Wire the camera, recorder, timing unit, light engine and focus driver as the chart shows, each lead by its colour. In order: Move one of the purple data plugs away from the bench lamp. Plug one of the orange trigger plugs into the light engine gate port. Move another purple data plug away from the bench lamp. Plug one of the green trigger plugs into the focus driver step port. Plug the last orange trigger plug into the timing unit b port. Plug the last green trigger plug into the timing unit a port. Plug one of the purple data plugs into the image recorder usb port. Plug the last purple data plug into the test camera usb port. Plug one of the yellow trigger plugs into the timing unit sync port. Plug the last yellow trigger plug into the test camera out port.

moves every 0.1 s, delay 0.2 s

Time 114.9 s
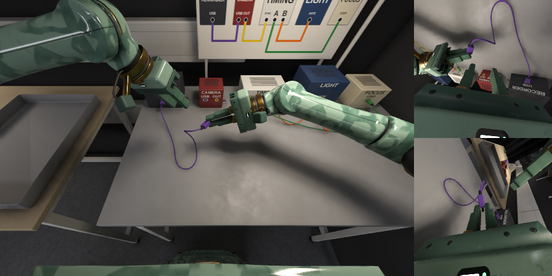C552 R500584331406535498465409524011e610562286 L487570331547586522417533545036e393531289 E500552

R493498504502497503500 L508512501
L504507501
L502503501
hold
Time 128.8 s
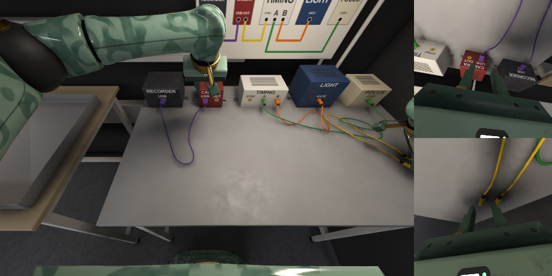C552 R665610310547585476546500589035e636547253 L501577359499590543400500499036e435526305 E500552

R500505500500499499500
R500504500
R499504500
R500505500
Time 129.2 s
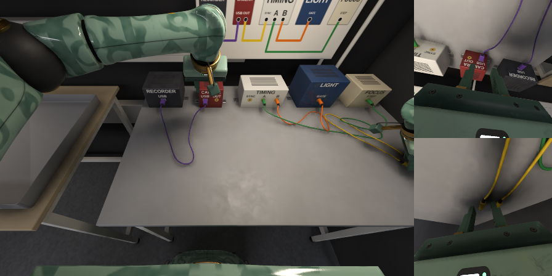C552 R665612311547585476545500589035e636548253 L501577359499590543400500499036e435526305 E500552

R500505500
R500505499
R500499499
hold
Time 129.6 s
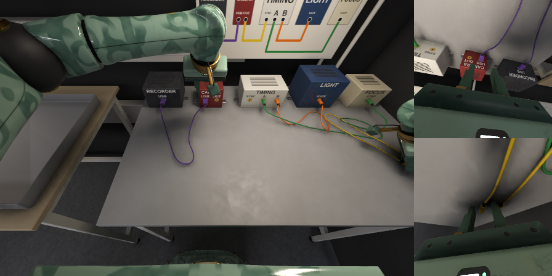C552 R665614311548584476545500589035e636549254 L501577359500590543400500499036e435526305 E500552

R500500500
hold
hold
hold
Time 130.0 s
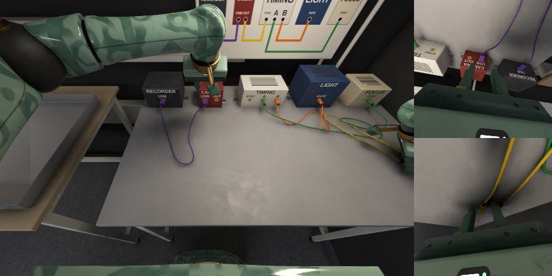C552 R665614311548584476545500589035e636549254 L501577359499590543400500499036e435526305 E500552

R499500500500500501465
hold
hold
hold
hold
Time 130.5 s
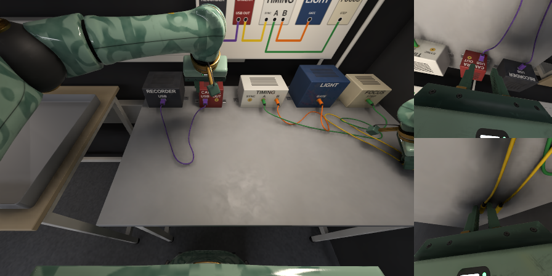C552 R665614311547585476545500589010e636549254 L501577359500590543400500499036e435526305 E500552

hold
R500488499
R499476499500499500500
R491465504500495500500
R480461510500489500500
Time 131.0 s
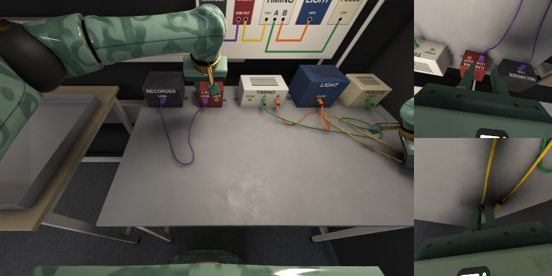C552 R665611311547585476545500589010e636548253 L501577359499590543400500499036e435526305 E500552

R466466517500481499500
R454476523500474499500
R447486527499471500500
R445493528499470500500
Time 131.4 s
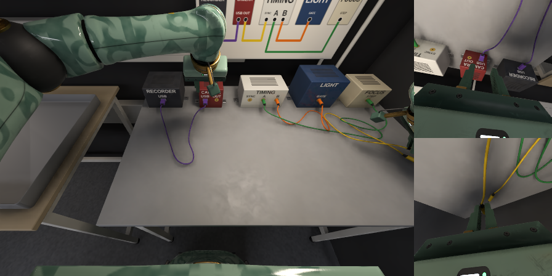C552 R654597316552585488524499597010e637544251 L501577359499590543400500499036e435526306 E500552

R443498528500469500500
R443500528500469501500
R442500528500469501500
R442499528500469500500
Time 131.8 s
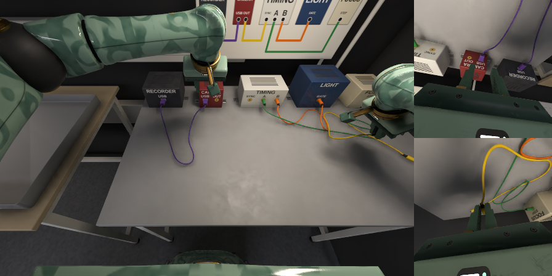C552 R630594328552585511479500598010e635546256 L501577359499590543400500499036e435526305 E500552

R442499527500469500500
R442500526500469500500
R441500526500469500500e485508522
R441499526500469501500
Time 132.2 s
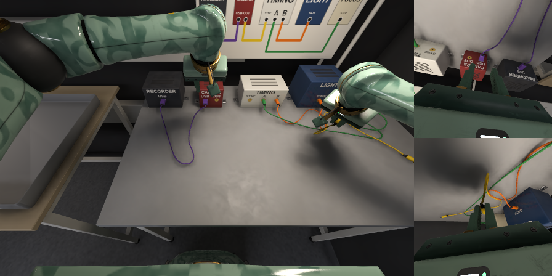C552 R605594340542585533437500578010e630551265 L501577359499590543400500499036e435526305 E500552

R441499526500469501500
R441500527500469500500
R441502529500469500500
R445502530501471501500
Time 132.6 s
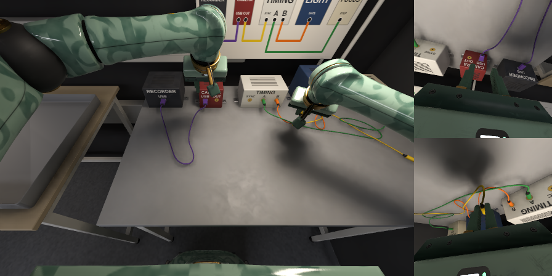C552 R579594351522585548409500541010e622555276 L501577359499590543400500499036e435526306 E500552

R457504528501478501500
R471505526500485501500
R485505521500492500500
R496505515501497500500
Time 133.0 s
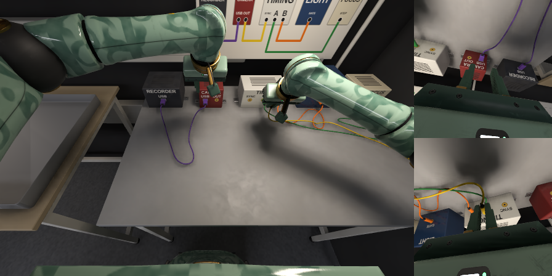C552 R558596363502585553400500505010e611559286 L501577359499590543400500499036e435526305 E500552

R501503508
hold
hold
hold
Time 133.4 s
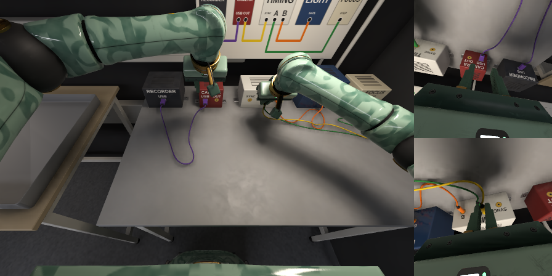C552 R555597369500585553400500500010e606561289 L501577359499590543400500499036e435526305 E500552

hold
hold
hold
hold
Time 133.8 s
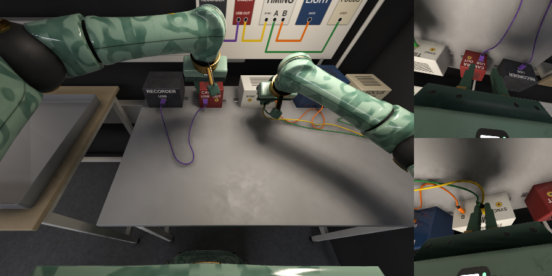C552 R555597369500585553400500500010e606561289 L501577359500590543400500499036e435526305 E500552

hold
hold
hold
hold
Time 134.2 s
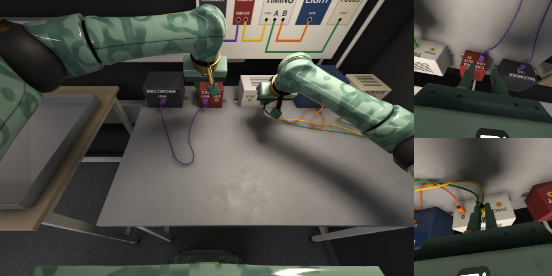C552 R556597369500585553400500500010e606561289 L501577359500590543400500499036e435526305 E500552

hold
hold
hold
hold
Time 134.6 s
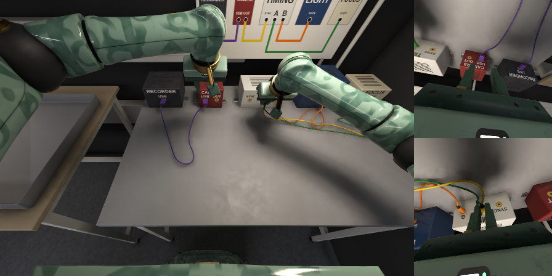C552 R556597369500585553400500500010e606561289 L501577359499590543400500499036e435526305 E500552

hold
hold
hold
hold
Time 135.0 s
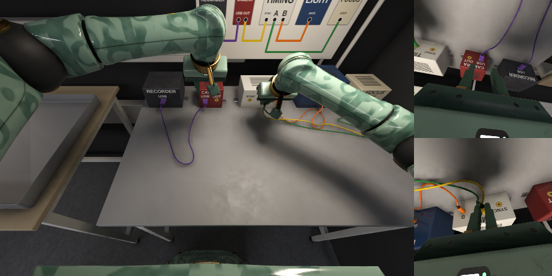C552 R556597369500585553400500500010e606561289 L501577359500590543400500499036e435526305 E500552

hold
hold
hold
hold
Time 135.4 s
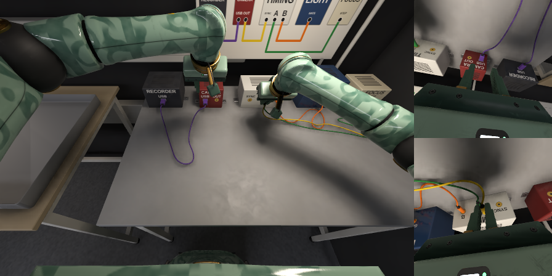C552 R556597369500585553400500500010e606561289 L501577359500590543400500499036e435526305 E500552

hold
hold
hold
hold
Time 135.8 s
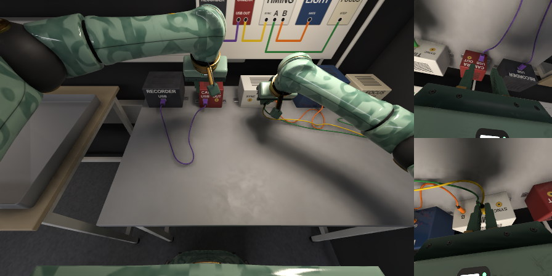C552 R556597369500585553400500500010e606561289 L501577359500590543400500499036e435526305 E500552

hold
hold
hold
hold
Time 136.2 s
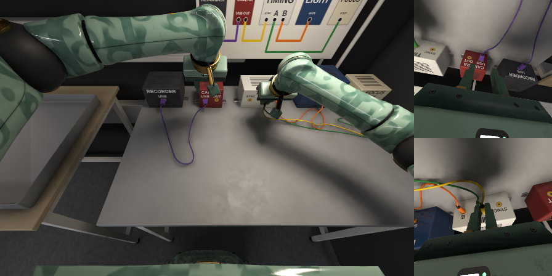C552 R556597369500585553400500500010e606561289 L501577359500590543400500499036e435526305 E500552

R499500500
R497501500
R496503499
R495503499
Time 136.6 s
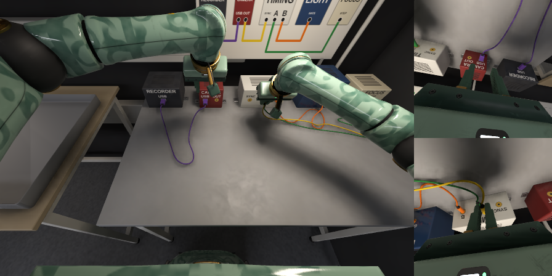C552 R555598369500585553400500500010e606561289 L501577359499590543400500499036e435526305 E500552

R495502500
R495502500499500500500
R495503499
R495503499
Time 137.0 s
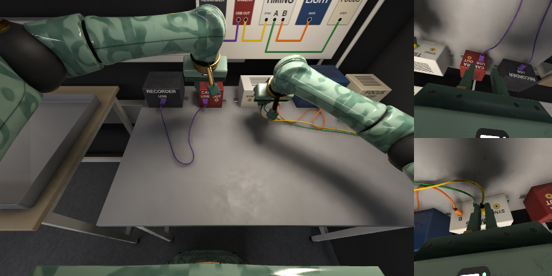C552 R553599369500585553400500500010e605561289 L501577359499590543400500499036e435526305 E500552

R495503499
R495502499
R495502500
R495502500
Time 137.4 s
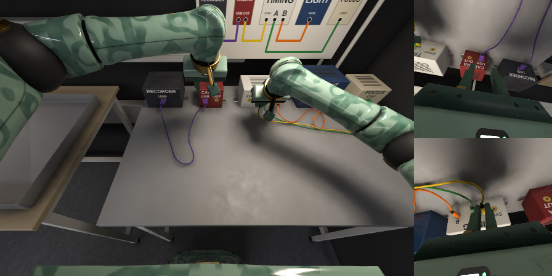C552 R551601369500585552400500500010e603562290 L501577359499590543400500499036e435526305 E500552

R495503500
R495503499
R495502499
R495502500
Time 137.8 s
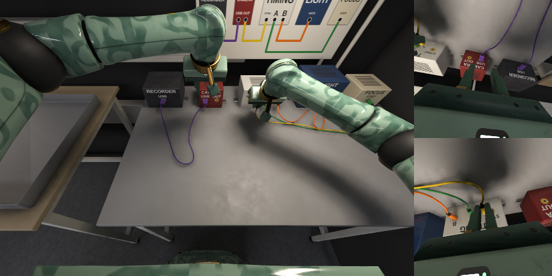C552 R549602369500585552400500500010e602563291 L501577359499590543400500499036e435526305 E500552

R496503500499499500500
R495503500
R495502501500500500500
R496501503
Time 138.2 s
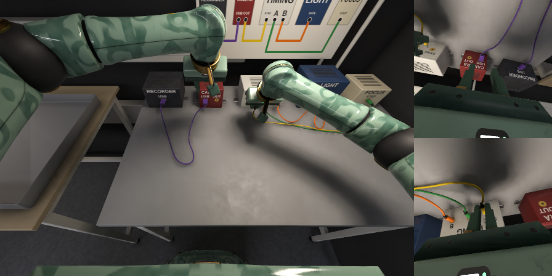C552 R547603369499586552400500499010e600564291 L501577359499590543400500499036e435526305 E500552

R497501503
R498501504
R499500505
R500499505
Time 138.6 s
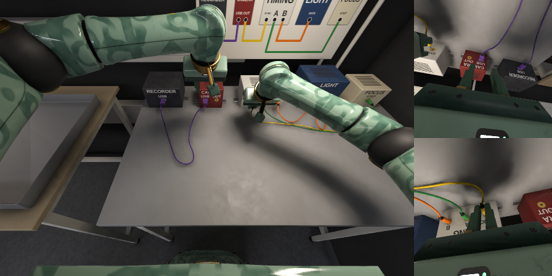C552 R545604371500586552400500499010e598564292 L501577359499590543400500499036e435526305 E500552

R500499505
R500499505
R500498506
R500498507
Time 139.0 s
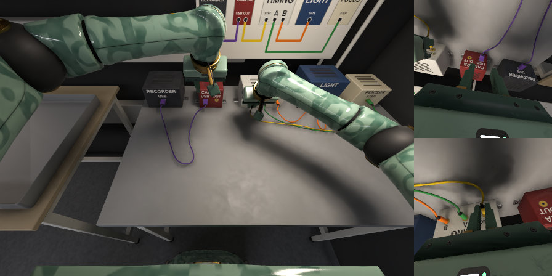C552 R545605373500586551400500499010e597564293 L501577359499590543400500499036e435526306 E500552

R500498507
R500498507
R501498509
R501498510
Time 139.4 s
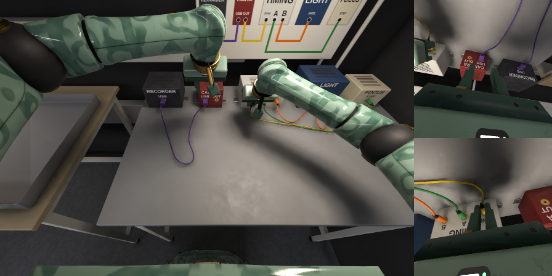C552 R545605375500586551400500499010e595564295 L501577359499590543400500499036e435526306 E500552

R501499510
R500500500501500500500
hold
R500500501
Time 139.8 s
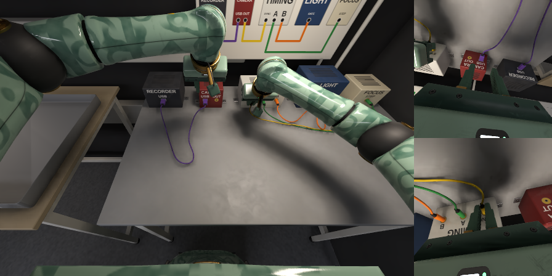C552 R545604377500586550400500499010e594563296 L501577360499590543400500499036e435526306 E500552

hold
hold
hold
R500499500501500500500
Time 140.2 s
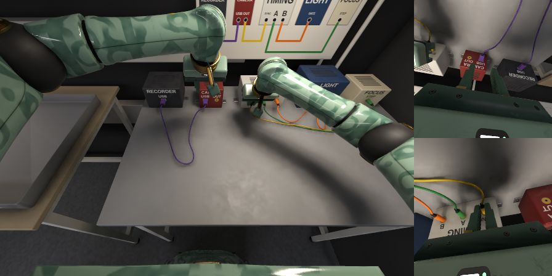C552 R545604376500586551400500499010e595564295 L501577359500590543400500499036e435526306 E500552

R500499499
hold
hold
hold
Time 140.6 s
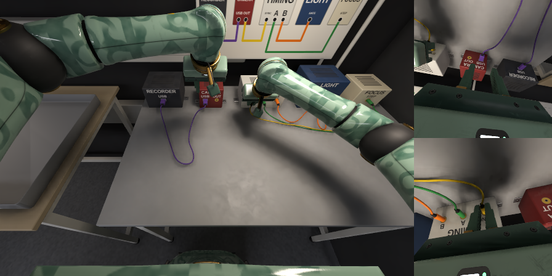C552 R545604376500586551400500499010e595564295 L501577359500590543400500499036e435526305 E500552

R500499499501500500522
hold
R500499499500500500500
R500499499
R500494497 L497497499500501500500
R501484493 L491492498500503500500
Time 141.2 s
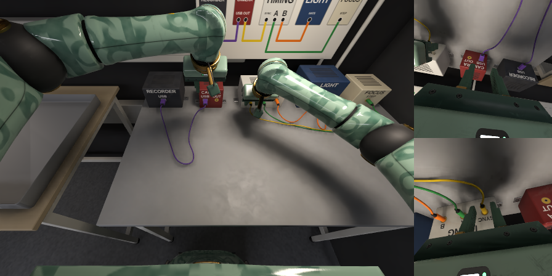C552 R545604376500586552400500499032e595564294 L501577359500590543400500499036e435526306 E500552

R509475488500505500500 L483486496500506500500
R522472482500511500500 L476481495500508500500
R537476478500518500500 L472477495500509500500
R549481477500524500500 L469475495499510500500
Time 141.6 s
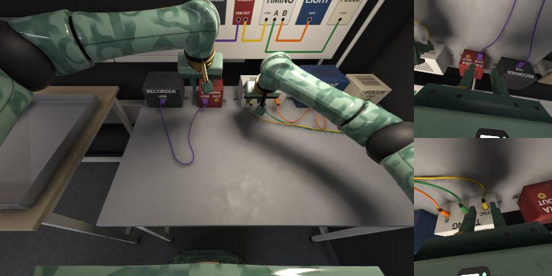C552 R547598373501586552400500502032e598561294 L497574359501590543400500504036e430525305 E500552

R555487476500528500500 L470476495499510500500
R557492476500529500500 L475481495499509500500
R558496477500529500500 L482486496500506500500
R559497477500529500500 L488490497500504500500
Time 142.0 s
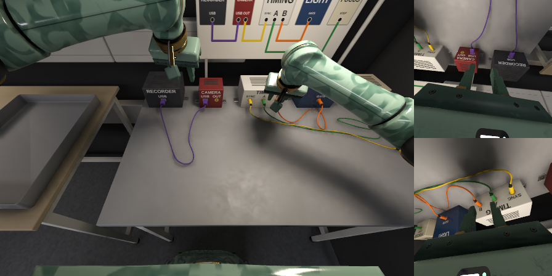C552 R566590363517585549406499534032e609557288 L485564357508590542402500518036e416522301 E500552

R560497476500530499500 L493493498
R559498476500530499500
R558498476500530500500 L499499500
R558498475499530500500
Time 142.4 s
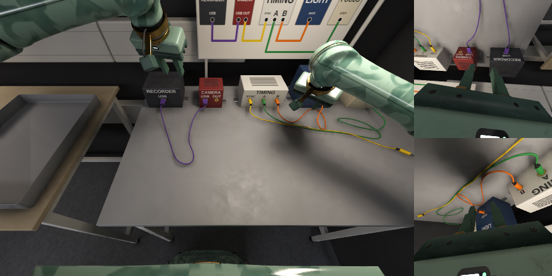C552 R591588354536585538429499570032e619553280 L479559356511590541403500525036e410521298 E500552

R557497475499529500500
R556497475500529499500
R556497475500530499500
R555497475500529500500
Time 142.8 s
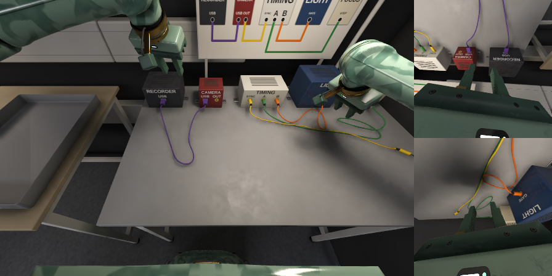C552 R616588344549585518465500594032e627548272 L479559356511590541403500525036e410521298 E500552

R555497475500529500500
R554498475500529499500
R553498475500529499500
R553499475500529500500
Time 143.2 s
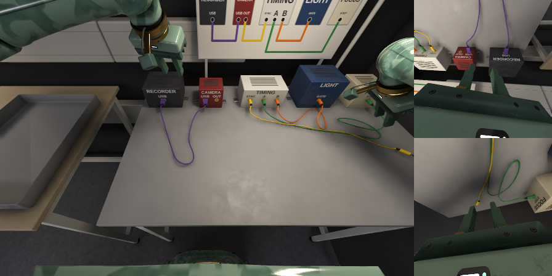C552 R640587334552585495509500600032e631545266 L479559356511590541403500525036e410521298 E500552

R548500478500526500500
R538501482500521499500
R526503487500514499500
R515506492500508499500
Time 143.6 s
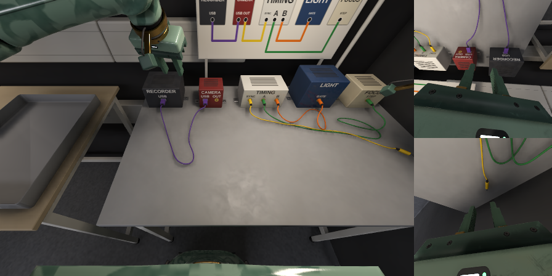C552 R663587324545585474550500587032e631543266 L479559356511590541403500525036e410521298 E500552

R508506497500504499500
R503503499
hold
hold
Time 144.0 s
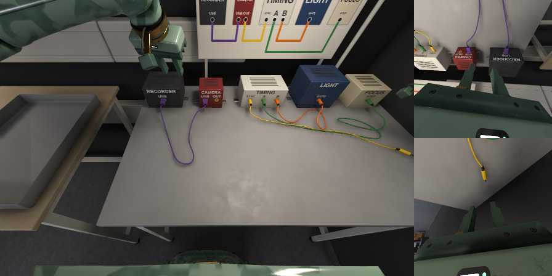C552 R671589320541585467563500578032e630544268 L479559356511590541403500525036e410521298 E500552

hold
hold
R500507504500499500500
R501515508
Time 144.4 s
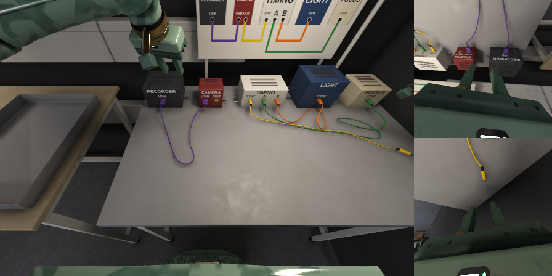C552 R671589320542585467563500578032e630544268 L479559356511590541403500525036e410521298 E500552

R502524510500499500500
R502530510
R501529506500499500500
R500526502
